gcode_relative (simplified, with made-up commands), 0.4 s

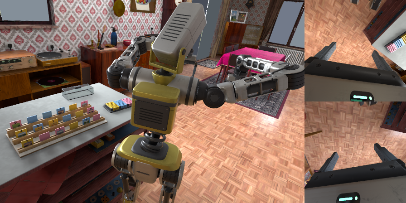R 351 -356 270, 0 0 -100, 0 100 0, 110. L 400 -53 332, 0 0 -100, 0 100 0, 110. Base. Camera -744 -139 684, 87 20 -44, 27 -96 10

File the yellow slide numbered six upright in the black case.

T1 G91 G1 X0.5 Y0.4 Z-0.1
T2 G91 G1 X-0.2 Y1.4 Z-0.2
M100 (base) 0.4 0.1 11.9
